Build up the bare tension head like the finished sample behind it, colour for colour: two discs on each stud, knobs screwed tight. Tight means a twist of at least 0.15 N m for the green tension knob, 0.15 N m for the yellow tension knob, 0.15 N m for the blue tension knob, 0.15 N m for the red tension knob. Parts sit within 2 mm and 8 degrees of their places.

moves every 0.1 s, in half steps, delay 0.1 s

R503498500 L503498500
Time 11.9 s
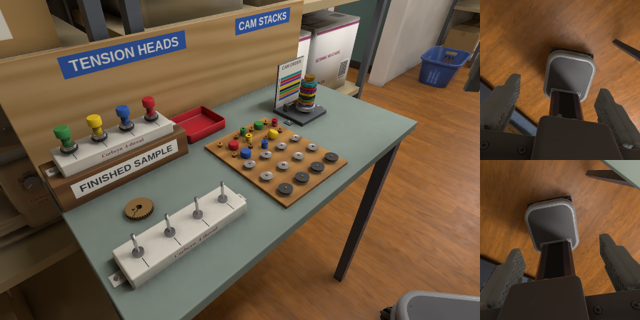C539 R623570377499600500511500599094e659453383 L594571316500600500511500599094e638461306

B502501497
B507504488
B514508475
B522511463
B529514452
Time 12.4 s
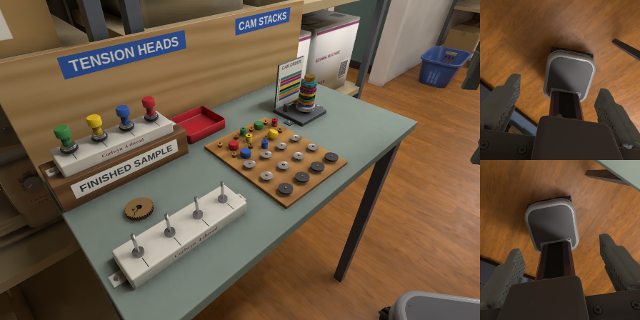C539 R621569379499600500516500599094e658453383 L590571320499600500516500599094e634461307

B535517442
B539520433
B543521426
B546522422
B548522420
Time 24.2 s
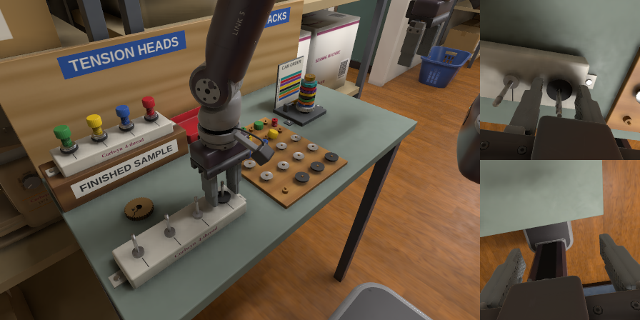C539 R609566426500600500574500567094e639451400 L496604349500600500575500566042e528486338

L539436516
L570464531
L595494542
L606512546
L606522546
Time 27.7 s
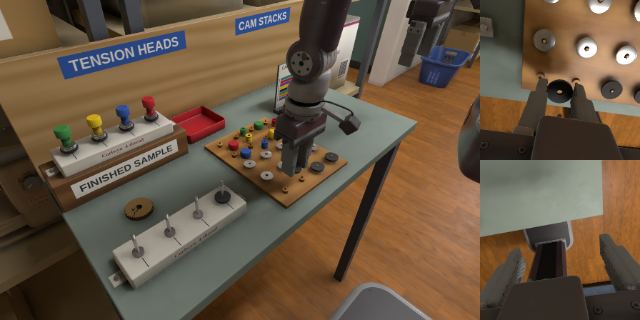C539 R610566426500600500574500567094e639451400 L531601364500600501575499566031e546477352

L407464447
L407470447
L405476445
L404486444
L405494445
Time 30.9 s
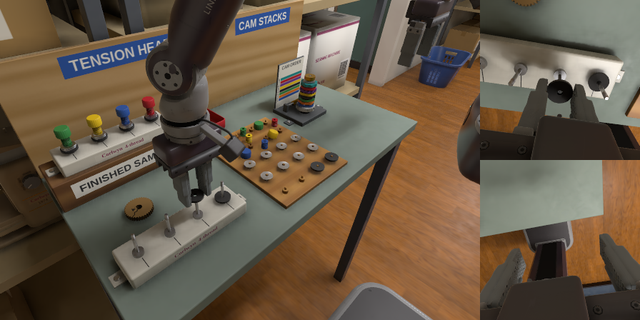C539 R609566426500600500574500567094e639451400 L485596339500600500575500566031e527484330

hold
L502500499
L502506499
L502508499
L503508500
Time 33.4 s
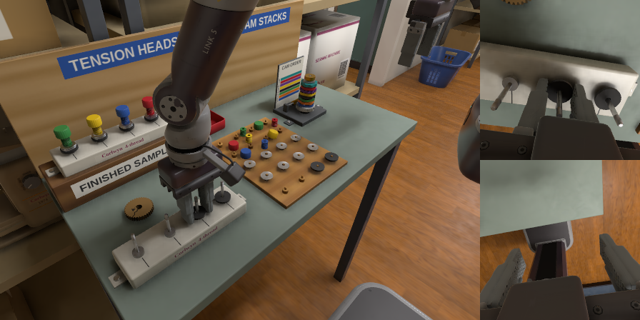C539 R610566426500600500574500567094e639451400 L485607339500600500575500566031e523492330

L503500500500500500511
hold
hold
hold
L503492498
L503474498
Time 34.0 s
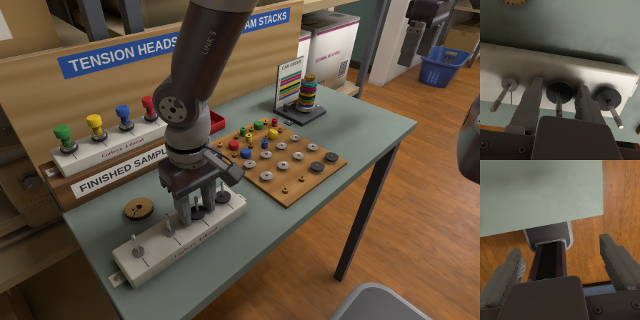C539 R609566426500600500574500567094e639451400 L485607339500600500575500566042e523492331

L503452500500500500503
L509432506
L524430512
L551450529
L577476545
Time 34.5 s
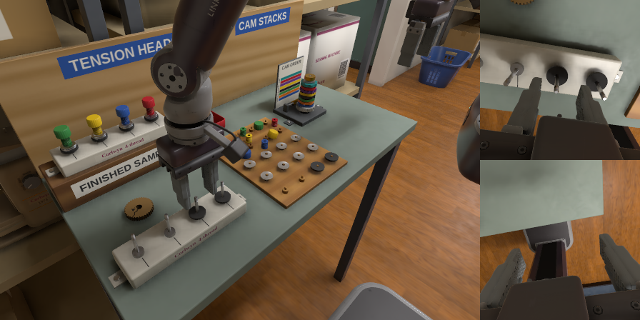C539 R609566425500600500574500567094e639451400 L487595340500600500575500566045e528482330

L592494554
L595500555
L593504556
L592508554
L593514553
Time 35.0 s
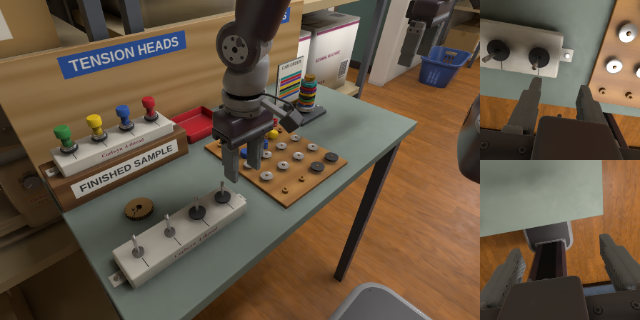C539 R609566426500600500574500567094e639451400 L508593353499600500575501566045e539474339

L593518553
L592518554
L592518554
L593518553
L589520551
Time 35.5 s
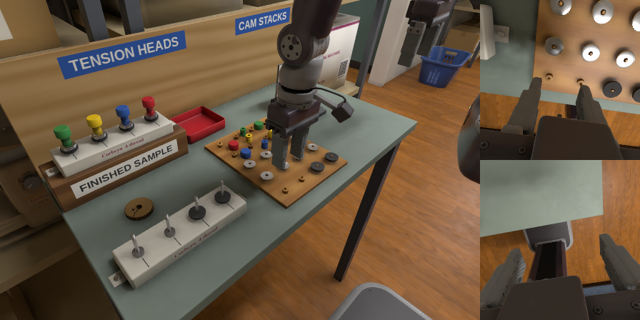C539 R609566426500600500574500567094e639451400 L531597367500600499575501566045e549474352

L577522545
L560524535
L538524522
L521522512
L510514503
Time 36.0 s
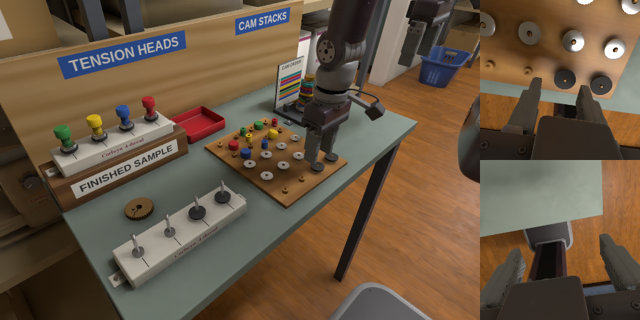C539 R610566426500600500574500567094e639451400 L548603377500600500575500566045e558478363

L504504499500500500500
hold
hold
hold
L502512499
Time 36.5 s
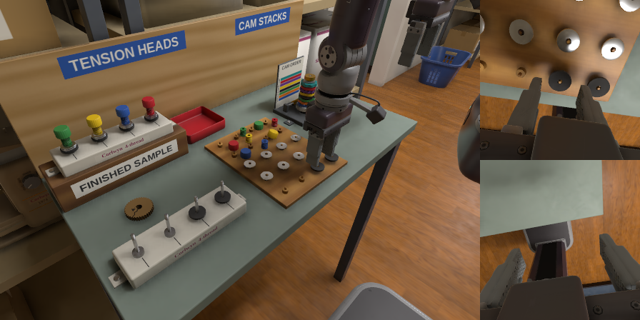C539 R610566426500600500574500567094e639451400 L549605378500600500575500566045e558480365

L500526500
L500528500
L502522499
L503514498
L502508499
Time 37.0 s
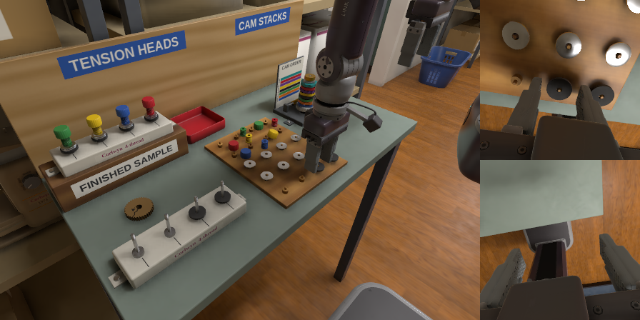C539 R609566426500600500574500567094e639451400 L549610378500600499575500566045e557485367

hold
hold
L500498497500500500483
hold
hold
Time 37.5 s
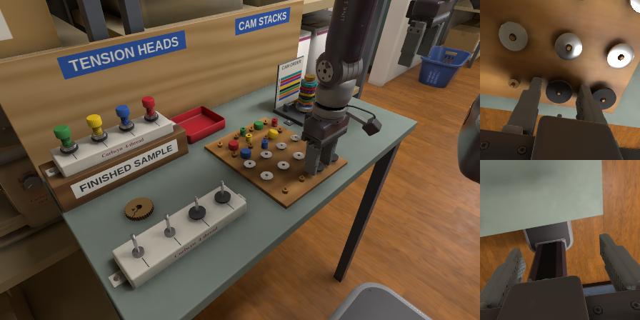C539 R610566426500600500574500567094e639451400 L549612378500600500575500566043e556486368

hold
L502496499500500500493
L502484499
L496468495
L475458483
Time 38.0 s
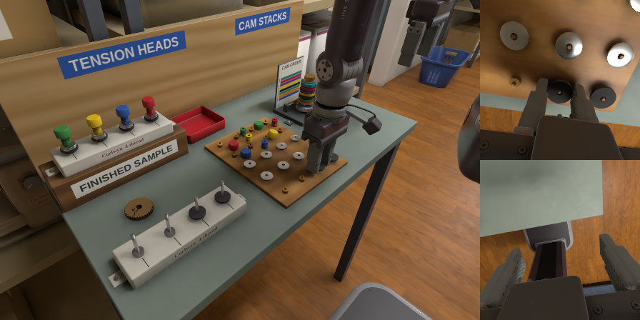C539 R610566426500600500574500567094e639451400 L549610378500600499575500566031e557485367

L454456467
L430462452
L413468442
L404470436
L404470436
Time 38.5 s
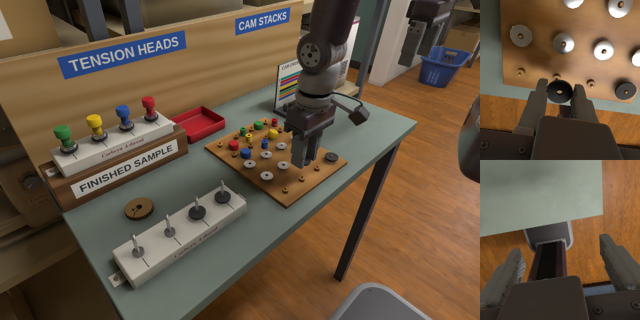C539 R610566426500600500574500567094e639451400 L536601369501600500575499566031e550477355

L406472435
L406472435
L403476435
L403482435
L403490435
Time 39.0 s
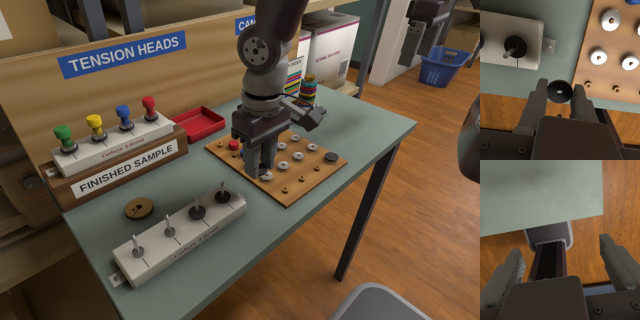C539 R610566426500600500574500567094e639451400 L511594353501600500575499566031e539474340

L400496434
L402498433
L406500435
L416500443
L431502454
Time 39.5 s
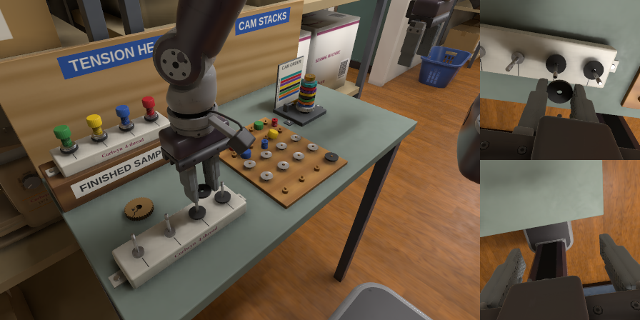C539 R609566426500600500574500567094e639451400 L486592336501600500575499566031e528481328

L452506468
L469508481
L485506489
L496500495501500502500
hold
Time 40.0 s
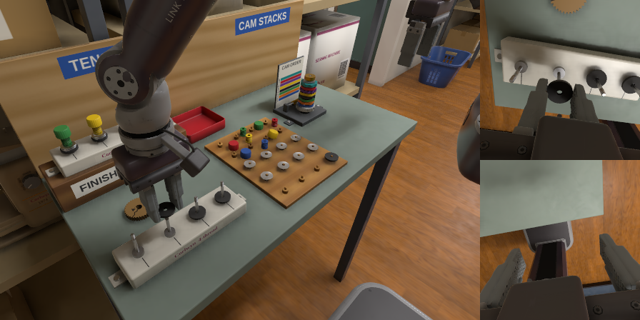C539 R609566426500600500574500567094e639451400 L474594329500600499575500566031e523488323

L503498500
hold
L503500500
hold
L504504499
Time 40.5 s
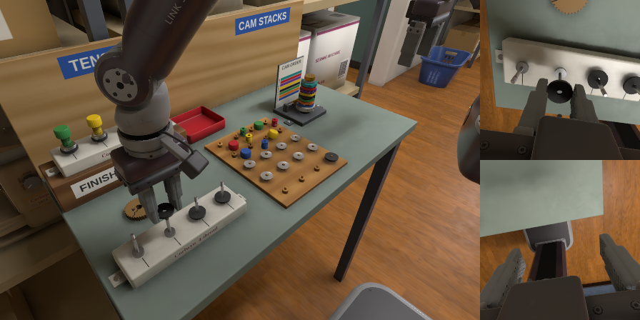C539 R609566426500600500574500567094e639451400 L474594328500600500575500566031e523488323

L504508499
L503510500
L503508500
L503508500
L503508500
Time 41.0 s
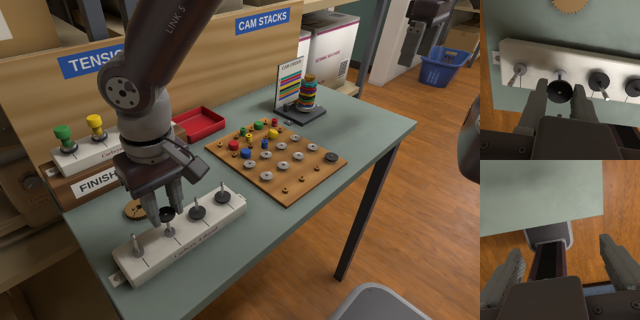C539 R609566425500600500574500567094e639451400 L474597329500600500575500566031e522490323

L503508500
L503508500
L503508500
L503508500
L503508500
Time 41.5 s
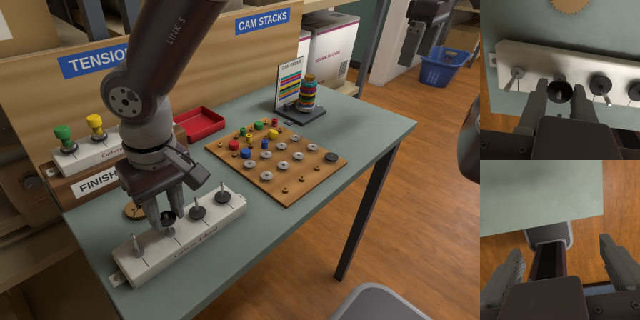C539 R609566426500600500574500567094e639451400 L474600329500600500575500566031e521491323

L503508500
L503508500
L503508500
L503508500
L502508499
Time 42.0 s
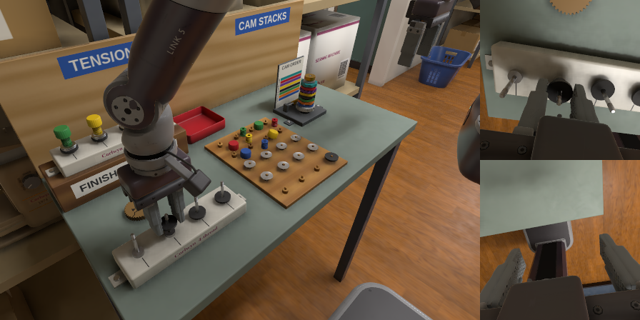C539 R609566425500600500574500567094e639451400 L474602329500600500575500566031e520493324

L502508499
L502508499
L503508500
L504508499
L504508499
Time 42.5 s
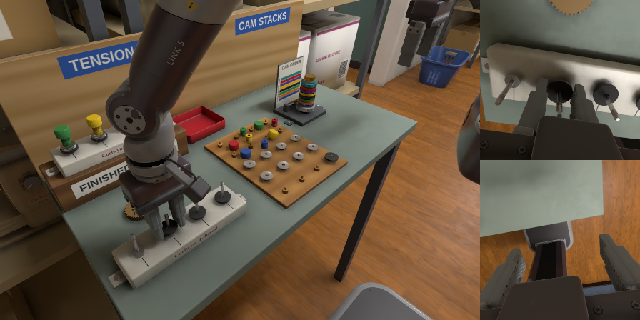C539 R609566426500600500574500567094e639451400 L474605329500600500575500566031e520496324

L503508500
hold
hold
L503500500500500500511
hold
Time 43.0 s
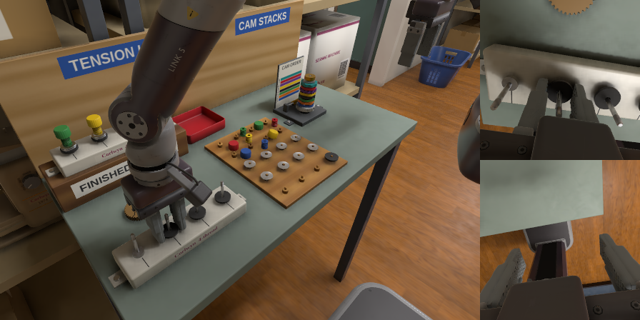C539 R609566425500600500574500567094e639451400 L474607329500600500575500566031e519497324

hold
L502496499
L503492498
L504472499
L504452502500500500503
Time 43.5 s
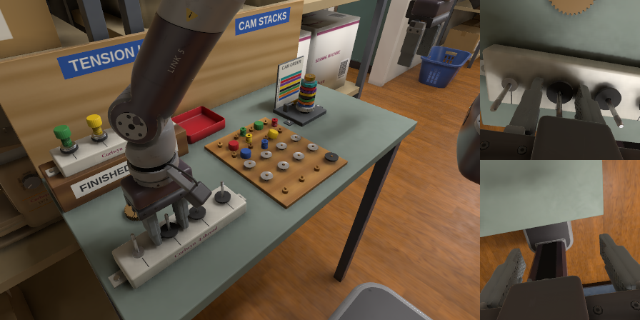C539 R609566426500600500574500567094e639451400 L474607328500600500575500566042e519497324

L510434507
L523428515
L552448534
L579476551
L594494560
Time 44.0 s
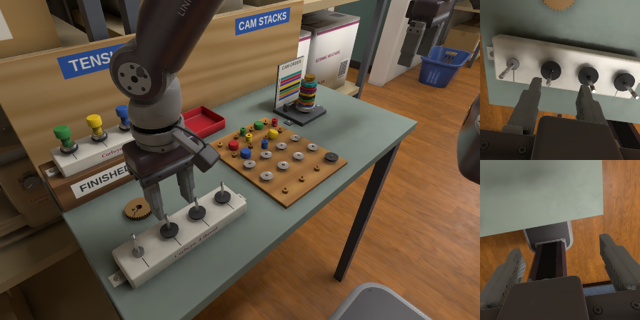C539 R609566425500600500574500567094e639451400 L479593332500600500575500566045e526484325

L595498562
L596500564
L596500564
L595502562
L596506561
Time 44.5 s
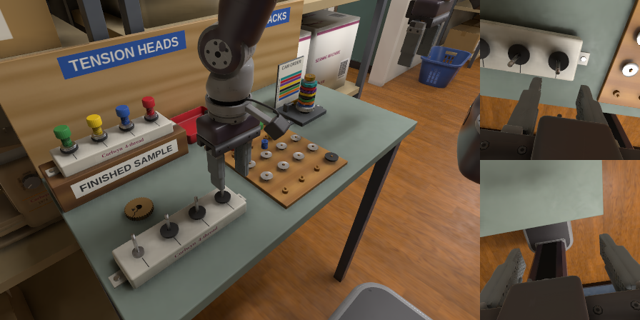C539 R609566426500600500574500567094e639451400 L502592348500600500575501566045e536476336

L596510561
L595514562
L595516562
L593514563
L595514562
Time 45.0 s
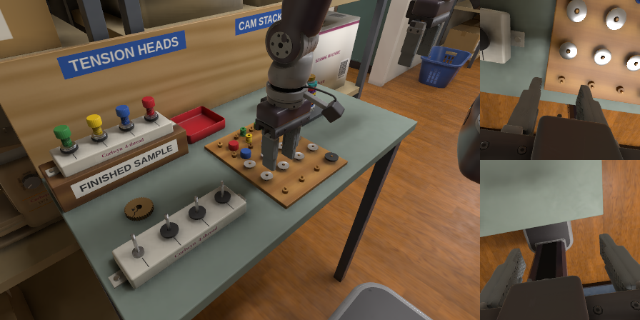C539 R609566426500600500574500567094e639451400 L526595364500600499575501566045e547474349

L595514562
L595516562
L591516560
L581518553
L565520542
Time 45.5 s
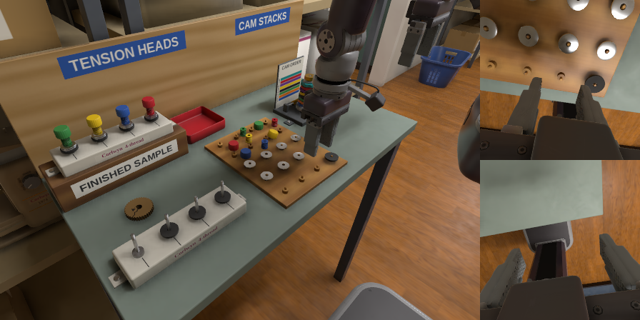C539 R610566426500600500574500567094e639451400 L550599381500600499575501566045e561476363

L543524528
L523524515
L511514505
L506504501500500500500
L502500499
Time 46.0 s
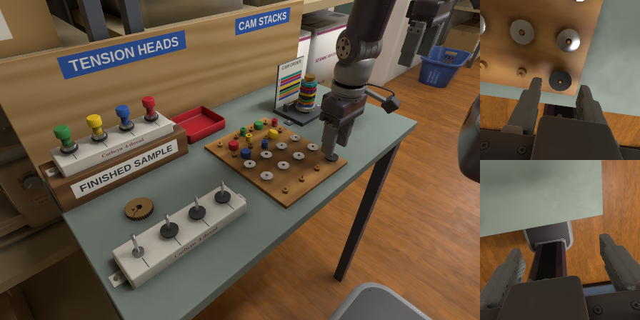C539 R610566426500600500574500567094e639451400 L560605387500600500575500566045e567480370

hold
hold
L500512500
L500526500
L502528499
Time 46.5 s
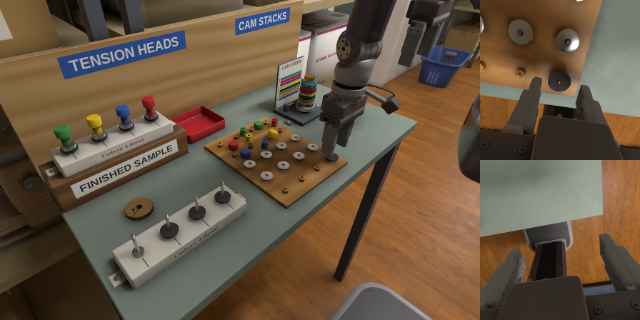C539 R610566426500600500574500567094e639451400 L560606387500600500575500566045e567481371

L502522499
L502514496
L500508497
hold
L502500499
